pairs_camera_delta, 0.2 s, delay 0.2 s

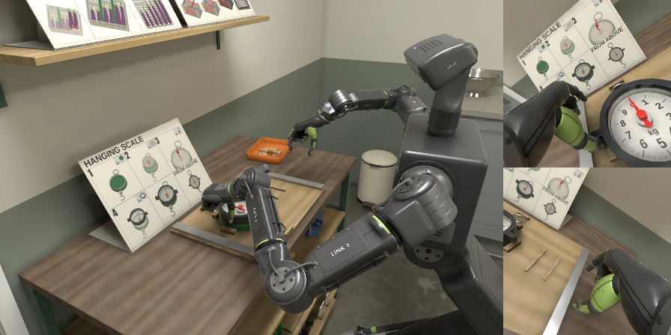R 177 -66 1351, -13 93 34, -87 -27 41, 39, tips 15 9 124, 15 84 125, 6 43 74, -10 40 66, -21 39 59. L -108 134 1126, -18 76 62, 84 45 -30, 56, tips 16 3 124, 15 -91 126, 7 -44 74, -10 -40 66, -22 -39 60. Base. Camera 1521, -2 -89 -45

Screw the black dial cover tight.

R: position x=-1 y=+0 z=+1 rotation rx=+0.0 ry=+0.0 rz=-0.1 grip=+1 thumb thumb_x=+0 thumb_y=+0 thumb_z=+0 index index_x=+0 index_y=+0 index_z=+0 middle middle_x=+0 middle_y=+0 middle_z=+0 ring ring_x=+0 ring_y=+0 ring_z=+0 little little_x=+0 little_y=+0 little_z=+0 | L: position x=+7 y=+0 z=-6 rotation rx=+0.3 ry=-0.5 rz=+0.6 grip=-20 thumb thumb_x=-5 thumb_y=-20 thumb_z=-1 index index_x=+0 index_y=-1 index_z=+0 middle middle_x=+0 middle_y=+0 middle_z=+0 ring ring_x=+0 ring_y=+0 ring_z=+0 little little_x=+0 little_y=+0 little_z=+0 | base forward=+0 left=+0 turn_left=+0.0
